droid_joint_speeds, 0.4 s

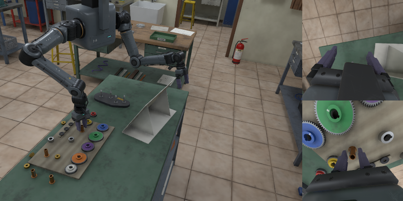R joints 80 74 -115 106 -57 -12 -59, 355 -436 44, 0 0 -100, -3 -100 0, 34. L joints 24 0 10 92 -6 -96 -4, 608 310 153, 34 0 -94, 0 -100 0, 94. Torso joints 538. Base. Camera 1351 -1175 1031, -48 70 -54, 79 61 8

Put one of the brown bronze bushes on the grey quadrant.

[0.00, -0.01, 0.00, -0.01, 0.01, 0.00, 0.00, 1.00, 0.00, 0.00, 0.00, 0.00, 0.00, 0.00, 0.00, 0.00, 0.000, 0.000, 0.000, 0.000]
